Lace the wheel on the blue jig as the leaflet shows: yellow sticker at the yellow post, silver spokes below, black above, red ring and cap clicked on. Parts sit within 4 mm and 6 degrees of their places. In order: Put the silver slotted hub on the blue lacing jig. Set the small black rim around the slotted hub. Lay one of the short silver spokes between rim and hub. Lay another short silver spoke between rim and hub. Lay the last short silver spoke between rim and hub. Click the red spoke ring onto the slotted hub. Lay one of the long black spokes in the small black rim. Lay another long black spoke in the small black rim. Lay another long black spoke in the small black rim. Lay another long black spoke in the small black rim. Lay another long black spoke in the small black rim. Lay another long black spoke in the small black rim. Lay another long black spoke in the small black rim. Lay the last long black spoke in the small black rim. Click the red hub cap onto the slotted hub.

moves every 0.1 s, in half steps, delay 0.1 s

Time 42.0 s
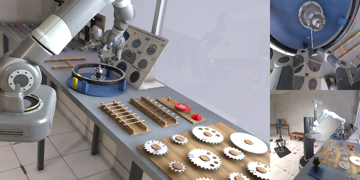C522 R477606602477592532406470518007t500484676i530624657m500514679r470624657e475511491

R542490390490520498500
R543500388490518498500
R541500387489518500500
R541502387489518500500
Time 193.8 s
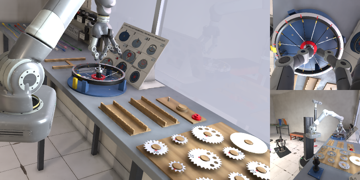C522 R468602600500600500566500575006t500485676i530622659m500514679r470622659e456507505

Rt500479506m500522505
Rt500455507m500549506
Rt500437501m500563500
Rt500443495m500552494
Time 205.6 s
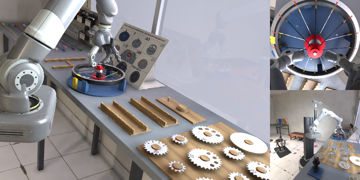C522 R471609589498600502555500583046t500464658i530624657m500533660r470624657e459504497

R482430486
R469434476
R459446469
R463460474
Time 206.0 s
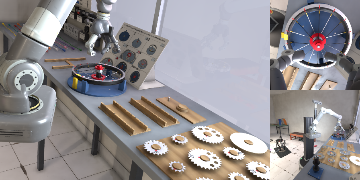C522 R467595586498600502556500583046t500464658i530624657m500533660r470624657e453498491

R474474480
R487488490
hold
hold
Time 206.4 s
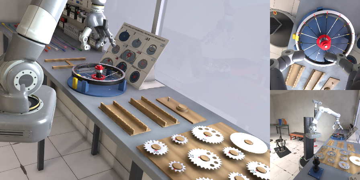C522 R461589582498600502556500583046t500464658i530624657m500533660r470624657e448495486

hold
hold
hold
hold
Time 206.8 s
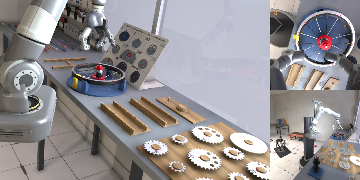C522 R461589582498600501556500583046t500464658i530624657m500533660r470624657e448495486

hold
hold
hold
hold
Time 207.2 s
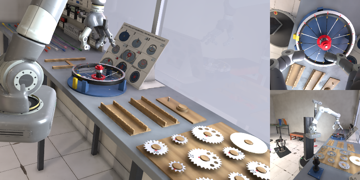C522 R461589582498600501556500583046t500464658i530624657m500533660r470624657e448495486

hold
hold
hold
hold
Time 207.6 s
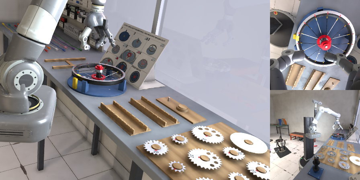C522 R461589582498600501556500583046t500464658i530624657m500533660r470624657e448495486

done
